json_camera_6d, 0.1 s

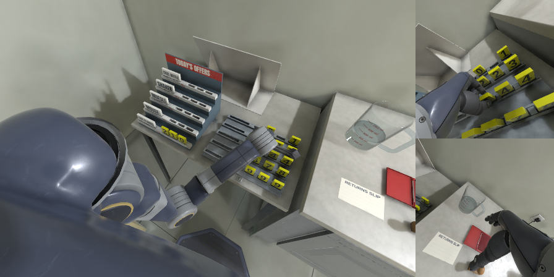R 543 67 378, 0 56 83, 53 -70 48, 96, tips 15 -12 123, 21 106 124, 4 106 125, -13 107 122, -28 104 102. L 220 40 721, 2 54 84, -46 75 -47, 0, tips 15 -37 124, 16 -58 125, 6 -43 73, -10 -40 65, -21 -39 59. Base. Head 32 56. Camera 1470, 0 -56 -83
{"right": {"position": [0.543, 0.067, 0.378], "rotation": [-0.847, -0.439, 0.299, 0.531, -0.699, 0.479], "gripper": 0.096, "thumb": [0.015, -0.012, 0.123], "index": [0.021, 0.106, 0.124], "middle": [0.004, 0.106, 0.125], "ring": [-0.013, 0.107, 0.122], "little": [-0.028, 0.104, 0.102]}, "left": {"position": [0.220, 0.040, 0.721], "rotation": [0.888, 0.378, -0.263, -0.460, 0.753, -0.471], "gripper": 0.000, "thumb": [0.015, -0.037, 0.124], "index": [0.016, -0.058, 0.125], "middle": [0.006, -0.043, 0.073], "ring": [-0.010, -0.040, 0.065], "little": [-0.021, -0.039, 0.059]}, "base": [0.000, 0.000, 0.000], "head": [0.561, 0.970]}

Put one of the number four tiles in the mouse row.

{"right": {"position": [0.543, 0.067, 0.378], "rotation": [-0.847, -0.439, 0.299, 0.531, -0.699, 0.478], "gripper": 0.096, "thumb": [0.015, -0.012, 0.123], "index": [0.021, 0.106, 0.124], "middle": [0.004, 0.106, 0.125], "ring": [-0.013, 0.107, 0.122], "little": [-0.028, 0.104, 0.102]}, "left": {"position": [0.221, 0.040, 0.720], "rotation": [0.888, 0.378, -0.263, -0.460, 0.753, -0.471], "gripper": 0.000, "thumb": [0.016, -0.049, 0.120], "index": [0.018, -0.047, 0.121], "middle": [0.006, -0.043, 0.070], "ring": [-0.010, -0.040, 0.062], "little": [-0.021, -0.039, 0.056]}, "base": [0.000, 0.000, -0.001], "head": [0.559, 0.970]}
